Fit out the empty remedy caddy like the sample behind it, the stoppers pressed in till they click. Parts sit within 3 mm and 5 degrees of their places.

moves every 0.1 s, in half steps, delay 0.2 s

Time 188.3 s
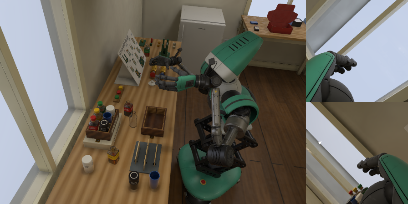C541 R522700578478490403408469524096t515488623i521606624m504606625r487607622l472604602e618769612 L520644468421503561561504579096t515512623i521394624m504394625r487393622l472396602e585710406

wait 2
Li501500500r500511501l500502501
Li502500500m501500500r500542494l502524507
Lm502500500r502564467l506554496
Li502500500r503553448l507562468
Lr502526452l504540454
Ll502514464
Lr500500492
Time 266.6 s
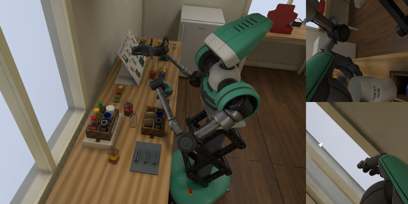C541 R493670557479490403408469524096t515488623i521606624m504606625r487607622l472604602e591737591 L525723519476590538415500447043t515484624i524426626m506426625r490458556l478458551e552718430

L499538498
L499540498
L499548498
L502558499
L502556499
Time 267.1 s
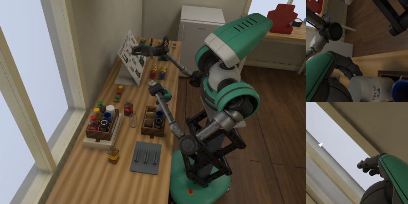C541 R493670557479490403408469524096t515488623i521606624m504606625r487607622l472604602e591737591 L525732518477590537415500447043t515484624i524426626m506426625r490458556l478458551e556722428

L502544499
L500524500
hold
hold
hold
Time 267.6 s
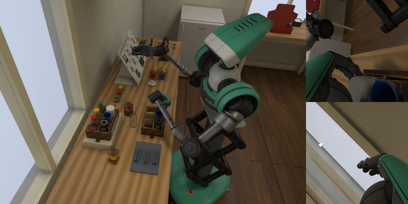C541 R493670557479490403408469524096t515488623i521606624m504606625r487607622l472604602e591737591 L525742518477590537415500447043t515484624i524426626m506426625r490458556l478458551e559724427

L500500500
L500502500
L500506500
L502508499
L502506499
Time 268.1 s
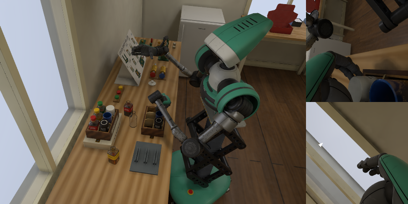C541 R493670557479490403408469524096t515488623i521606624m504606625r487607622l472604602e591737591 L525743518477590537415500447043t515484624i524426626m506426625r490458556l478458551e560725427

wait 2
L500502500t500492499i500504499m500503499
Lt500499500i500500501m500501500
Lt500501500i500499500m500499500
Lt500501500i500498500m500498500
Lt500502500i500498499m500497500
Lt501502500i500497500m500497500
Lt501507500i500491500m500492500r500500503l501502502
Lt500505500i500492500r500501504l500501503
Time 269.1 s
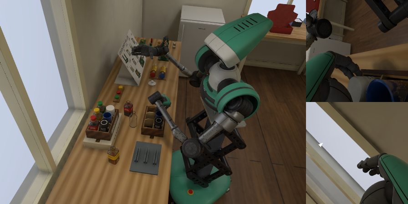C541 R493670557479490403408469524096t515488623i521606624m504606625r487607622l472604602e591737591 L525744518477590537415500447050t515488625i524422626m506422625r490458556l478458551e560725427

Lt500503500r500502507l501502506
Li500499500l500501504
L500486500t500499500r500500504
L500468500r500500502l500500502
L496442498r500500502
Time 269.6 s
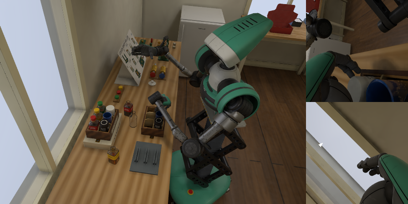C541 R493670557479490403408469524096t515488623i521606624m504606625r487607622l472604602e591737591 L525743518477590537415500447060t515491625i524416626m506416625r490459563l478460557e560725427

L494424492500498500500r500500502
L479424473500490500500r500500502l500500501
L460442448500482500500
L441468427500476500500
L435492416500474500500l501500501
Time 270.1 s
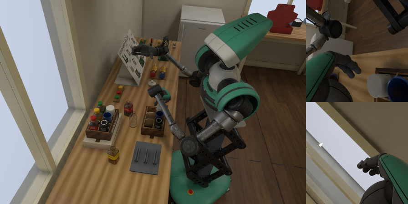C541 R494670557479490403408469524096t515488623i521606624m504606625r487607622l472604602e591737591 L519726511474590535420500440060t515491625i524416626m506416625r490459566l478460559e555720425

L433504413500472500500
L432508411500472500500l501501501
L430506412500470500500
L430506412498470501500
L432506411498472501500
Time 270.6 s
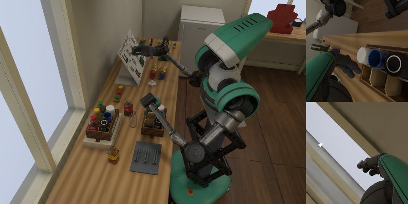C541 R493670557479490403408469524096t515488623i521606624m504606625r487607622l472604602e591737591 L503727491467590529435501424060t515491625i524416626m506416625r490459566l479461560e559717414

L433506413498472501500
L431506414500470500500
L431506414500470500500
L431506414498472501500
L431506414498472501500
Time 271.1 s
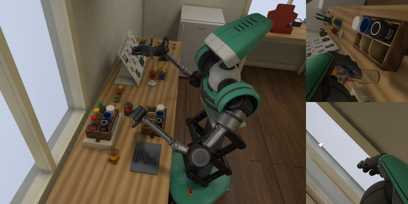C541 R493670557479490403408469524096t515488623i521606624m504606625r487607622l472604602e591737591 L485729468461590520457501410060t515491625i524416626m506416625r490459566l479461560e561714407

L430506412498470501500
L430508412500470500500
L435506419498474501500
L444504430498476501500
L456502446498480501500
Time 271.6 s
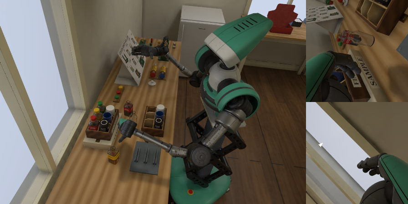C541 R493670557479490403408469524096t515488623i521606624m504606625r487607622l472604602e591737591 L466731443457590508482500402060t515491625i524416626m506416625r490459566l479461560e558709406

L467502460500486503500
L479502473500492503500
L490500487500496500500
hold
hold
